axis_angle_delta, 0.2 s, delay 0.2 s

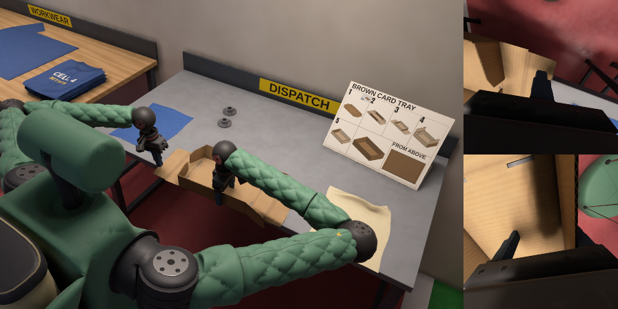R 593 -43 13, 3 0 -100, -100 -9 -3, 90. L 555 250 47, 2 -20 -98, -9 97 -20, 0. Base. Camera -215 -585 1054, 64 41 -65, 55 -83 2

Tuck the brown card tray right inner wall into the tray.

right position: 0.0 0.0 -0.8; rotation: -0.14 0.99 0.02 1.8; gripper: 9.1
left position: -2.0 5.1 -1.4; rotation: -1.00 -0.08 0.00 11.3
base: 0.0 0.0 0.0
